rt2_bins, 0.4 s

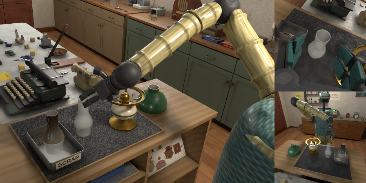R 696 149 217, 73 6 -68, 8 -100 0, 74. Camera -54 694 742, 61 -64 -47, -69 -72 8

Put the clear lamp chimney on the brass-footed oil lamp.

0 153 129 105 128 128 128 87
